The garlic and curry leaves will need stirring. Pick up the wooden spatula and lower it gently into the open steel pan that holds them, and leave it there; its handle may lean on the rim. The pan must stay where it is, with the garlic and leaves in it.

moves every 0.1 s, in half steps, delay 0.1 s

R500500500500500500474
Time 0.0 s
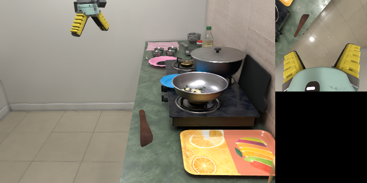C525 R457546471499600495437496423087e445495512

R496514495500496497500e491514496
R489536484498492493500e477538488
R484562475494486488500e458560483
R483582470492480481500e440572483
R490586477488480473500e432570494
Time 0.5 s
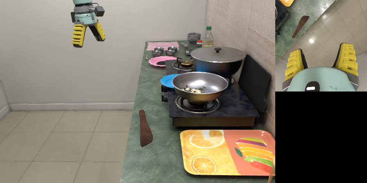C525 R455555467506600493443498418072e441502510

R499578492487484468500e431558508
R511562508487488465500e440542523
R518548519488492463500
R527536531487496460500
R534526538487500460500
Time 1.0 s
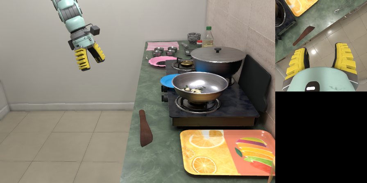C525 R457573468535593486453504412062e426515512

R539518547486504462500
R545510554486506462500
R550500563488508463500
R559492572488510463500
R564482578488514466500
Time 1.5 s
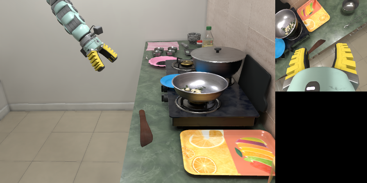C525 R469576482562574475452511413062e417518523

R563476585490516470500
R564468588492518477500
R562462587495518486500
R553464570496514495500
R535472544497510500500
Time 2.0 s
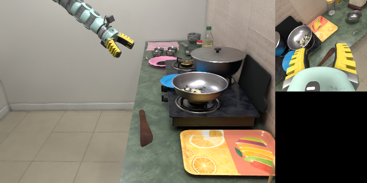C525 R485569503570559460442516420062e417514534

R523478520497508500500e517486508
R517482518500506503500e506498499
R516486522501504506500e507500498
R515486526502504507500e508498499
R515486524502506507500e511498498
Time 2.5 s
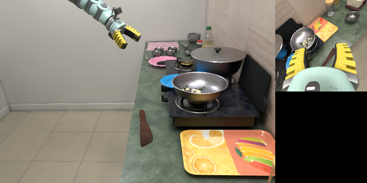C525 R490564510566561455436513424062e421510536

R516482522503506510500e517498498
R519474524504508518500e527490498
R518470529505510526500e541484499
R514474528507508528500e546478499
R510480517505506524500e540478500
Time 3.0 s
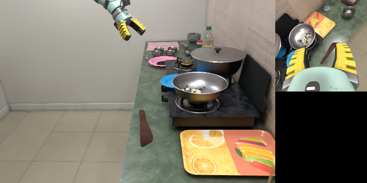C525 R494558516552571453430505429062e427508536

R504490508504504515500e524492498
Re508496499
hold
hold
hold
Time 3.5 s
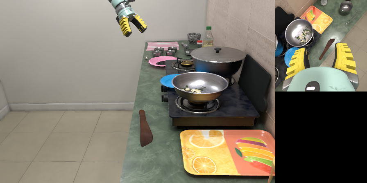C525 R495556518545577454429500430062e433505536

R501502498
R500508500e500508500
R500516500e499516502
R500522500e498524503
R500528500e499528502
R500536500e500530503
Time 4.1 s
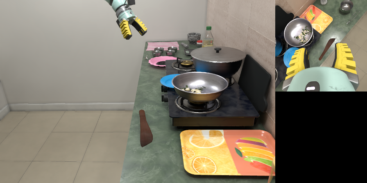C525 R495560518545577454429500430062e433509536

R500542500e502536501
R500548500e500546500
R500550500e501548498
R500550500e501548498
R500548500e500546500
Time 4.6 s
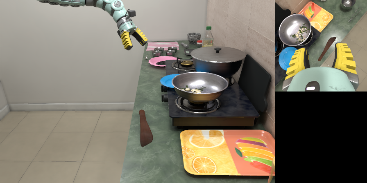C525 R495572518545576454428500430062e433519536

R500542500e500544500
R500544500e500544500
R500546500e500546500
R500544500e499546502
R500544500e500546500
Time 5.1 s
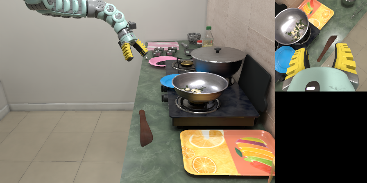C525 R495584518545577454428500430062e433531536

R500546500e500546500
R500546500e500546500
R500546500e500546500
R500548500e500548500
R500550500e500548500
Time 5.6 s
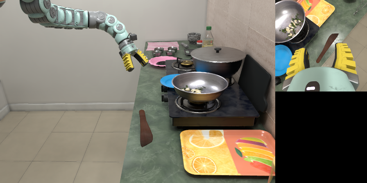C525 R495596518545577454428500430062e433543536

R500544500e500546500
R500544500e500544500
R500544500e499544502
R500546500e500546500
R502544501e500544500
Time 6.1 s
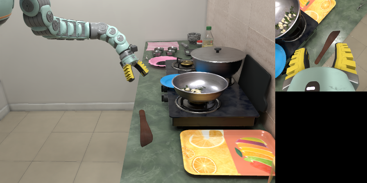C525 R495608518545577454428500430062e433556536

R500538500e500538500
R500536500e499534502
R500536500e502534501
R500542500e500542500
R500544500e500544500
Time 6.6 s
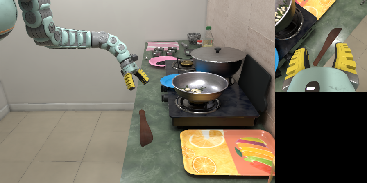C525 R495618518545576454428500430062e433566536

R500544500e499544502
R502540501e499542502
R500538500e500538500
R500538500e499536502
R500538500e500536500
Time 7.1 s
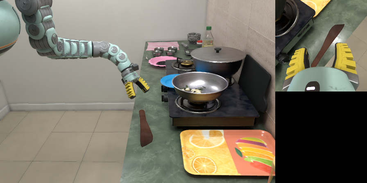C525 R495629518545577454428500430062e433577535

R502534501e500532503
R500538500e499536502
R500536500e499536502
R500534500e502532501
R500540503e500536503
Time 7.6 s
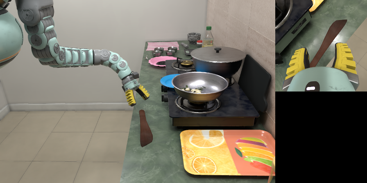C525 R495639518545576454428500430062e433587535

R500546500e500544500
R500540497e498542499
R501532498e499532502
R500530503e500528503
R499530502e499530504
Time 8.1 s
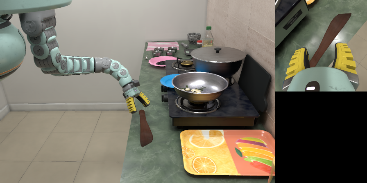C525 R495649518545577454428500430062e433597535

R500524500e498530503
R501518498e499522502
R502510501e500508503
hold
R498502499
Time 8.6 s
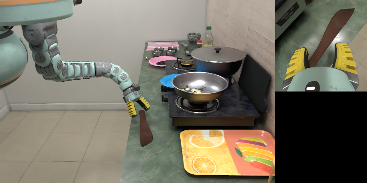C525 R495654518545577454428500430062e433603536

hold
hold
hold
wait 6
R506508499
R512518497500498500500
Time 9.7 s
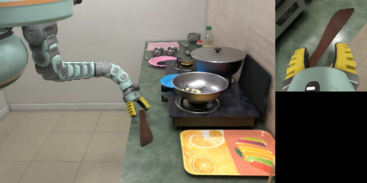C525 R495654518545577454428500430062e433603536

R515528496
R512534497e512534484
R507532498e508530486
R504522498e504518491
R500516500
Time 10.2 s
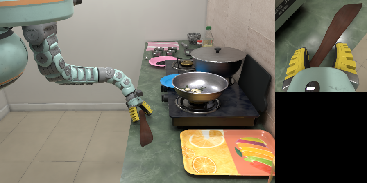C525 R498661517545576454429500430062e436609532

R499510502
hold
hold
hold
R500504500
R498506499500500500493
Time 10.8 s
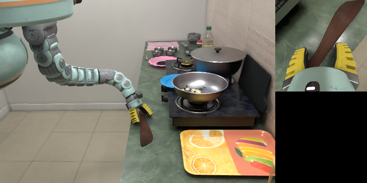C525 R498663517545577454429500430062e436611532

R487504498
R475502496500500500485
R462502491500502500500
R454502485501502498483
R451504478
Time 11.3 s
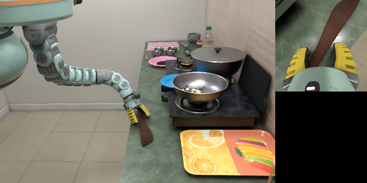C525 R494663516546576454429500430053e432611533

R452504474499500502496e453506499
R461504473499500502500
R469504474
R483502482
hold
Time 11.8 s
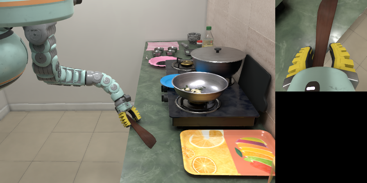C525 R485663510547576455429501429043e421611533

hold
R498502499497500500483
hold
hold
hold
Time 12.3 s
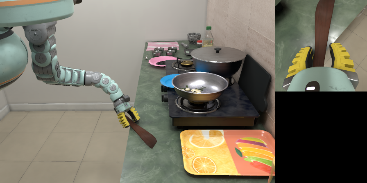C525 R484663509546576454429500429043e420611533

hold
hold
hold
hold
R498504496
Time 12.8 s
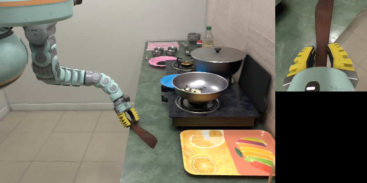C525 R484663509546575454429500429030e420611533

R496504485500498500500
R496504469500496500500e493506490
R495504451500496500500e491516478
R494504435498494499500e491514476
R495504431497490500500e495508476
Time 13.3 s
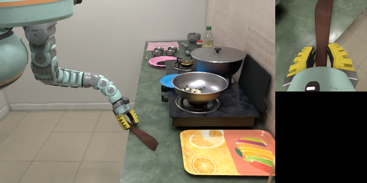C525 R484663502548576456431501427030e419612531

R495504431499488502500
R494504438500486500500
R493504442498486499500
R495504456497488500500
R497504468497490500500e500512483
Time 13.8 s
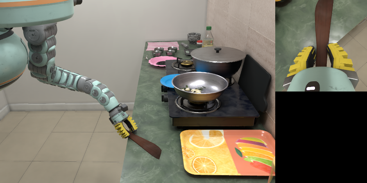C525 R483663487553575461440501420030e419613525

R499504482
hold
hold
R490504487500498500500
R481504478500494500500
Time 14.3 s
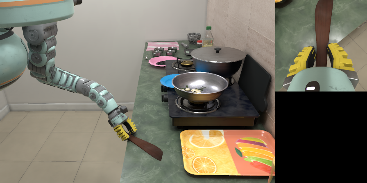C525 R482663484555575462443501418030e419615523

R473506472499490502500
R471504473499490502500
R472504474499492502500
R480504480499494502507
R490502487
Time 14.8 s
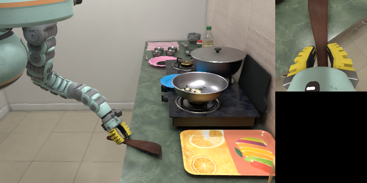C525 R476663478557575466449500414028e412619517

hold
hold
hold
hold
R490498507
R479500512
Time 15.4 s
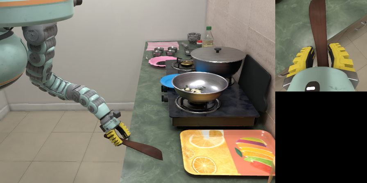C525 R475663477557575466449500414037e411620515

R476510512500502500500
R482518511
R491520508
R496518502
hold
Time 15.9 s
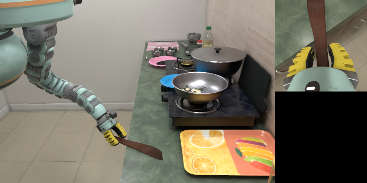C525 R471666480557575466449500414037e407619518

R500504500
hold
R500500500500502500463
hold
hold
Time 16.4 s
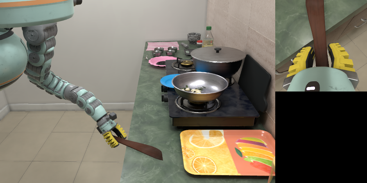C525 R471667479557575465448500415037e407620518

hold
hold
hold
hold
hold
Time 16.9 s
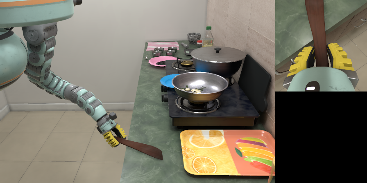C525 R471667479557575465448500415030e407619518

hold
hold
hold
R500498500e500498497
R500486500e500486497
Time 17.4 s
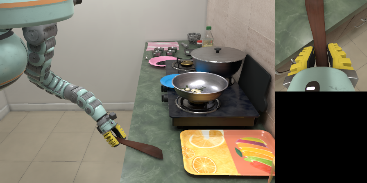C525 R471667479557575465448500415028e407619518

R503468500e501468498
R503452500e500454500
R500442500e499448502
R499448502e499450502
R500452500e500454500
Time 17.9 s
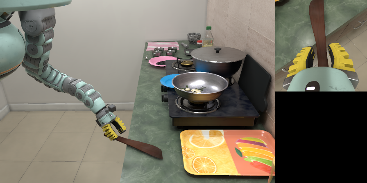C525 R471656480556575466448500415040e406611518

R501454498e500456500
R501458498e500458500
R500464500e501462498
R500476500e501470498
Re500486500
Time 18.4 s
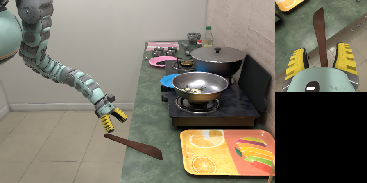C525 R471646479557575465448500415069e407599518

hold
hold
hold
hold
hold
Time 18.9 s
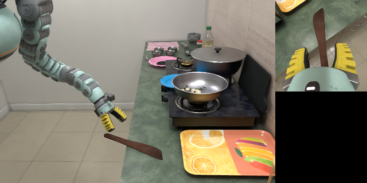C525 R471645479557575465448500415058e407598518

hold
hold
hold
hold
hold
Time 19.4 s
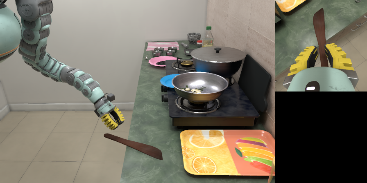C525 R471645480557575465448500415019e407598518

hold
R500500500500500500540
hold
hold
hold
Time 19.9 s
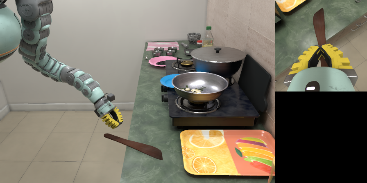C525 R471645480557575465448500415000e407598518

hold
hold
hold
hold
hold
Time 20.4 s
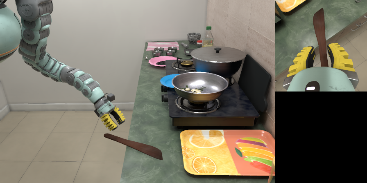C525 R471645480557575465448500415038e407598518

hold
R500504500
R499522502
R498544503
R495566504
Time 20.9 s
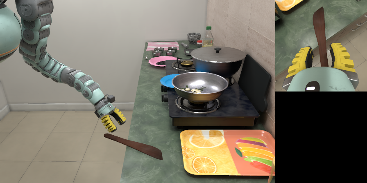C525 R471648480556575465448500415044e407598518

R493576502
R493570502
R493554502
R497536500
R497524500
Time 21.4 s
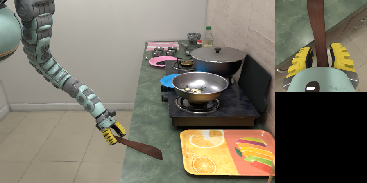C525 R469665481556575465448500415044e408606516

R500512500
hold
hold
hold
R500500500500500500460
R500500500500500500460
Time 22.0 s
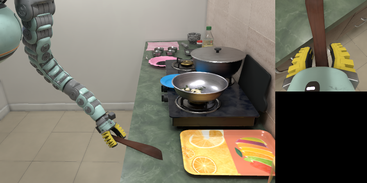C525 R469667481557575466448500415044e409607515

R500500500500500500460
hold
R500500500500500500460
R500500500500500500465
hold
hold
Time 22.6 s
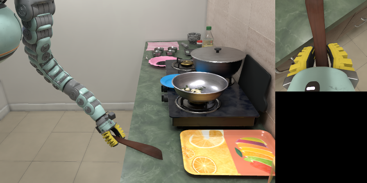C525 R469667481557575466448500415030e409607515

hold
hold
hold
R502488501
R502474501
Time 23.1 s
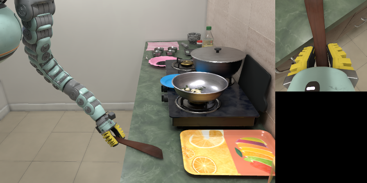C525 R469667481557575466448500415028e409607515

R503454500
R502440501e494472515
R500432500e496466519
R500434500
R500444500
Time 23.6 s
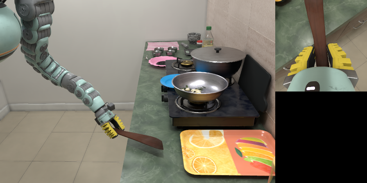C525 R470655481557575466448501415028e406601517

R500456500
R500474500
R501492498500500500500
hold
R500500500
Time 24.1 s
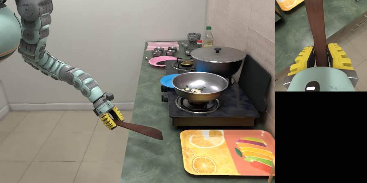C525 R470645481556575466448500415028e406596519

R502496501
R512478501
R526458499500498500500
R542434501
R552418504498496499500
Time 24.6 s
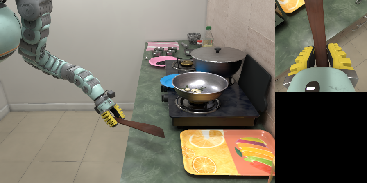C525 R472641481557575466448500414028e408594520

R558412513500496500500
R561414516500496500500
R564418521500496500500
R568422526500494500500
R569426537
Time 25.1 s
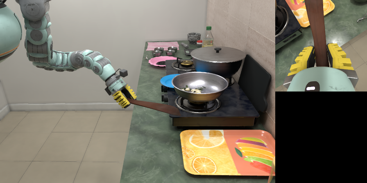C525 R487619484558575468451500413028e422586522

R570432543500494497500
R570440550500494497500
R569448557500494500500e562472517
R570458570503492502500e561472516
R568468576504492505500
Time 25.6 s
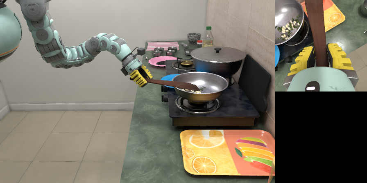C525 R505603496559575470455500411028e439578527

R562482580506492512500
R556490585511490518500
R547500583513490525500
R537510581514490528500e571464486
R524516568512492527500
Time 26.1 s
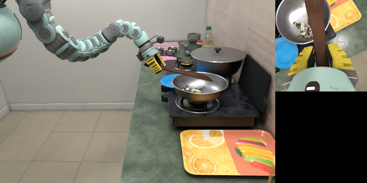C525 R521598517550584479462499408028e457568529

R510518553510494523500
R501514531509494514500
R498510513
hold
hold
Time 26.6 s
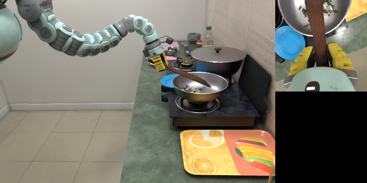C525 R524601529536592487466500406028e467563526

R500512503
R502526504
R502538504
R502540504
R502532504
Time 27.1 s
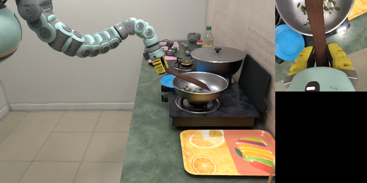C525 R524605529536592487466500406028e467565525

R500524503500502500500
R500516503
R499510502
hold
R500502500
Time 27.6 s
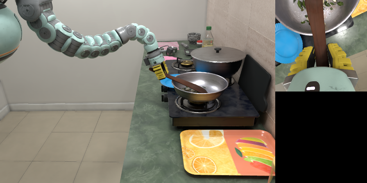C525 R524612530536592487466500406028e467568524

hold
hold
R500500500500500500527
hold
hold
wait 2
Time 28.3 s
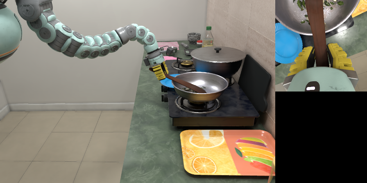C525 R524612530536592487466500406032e467568524

hold
hold
hold
R500496500
R497484500
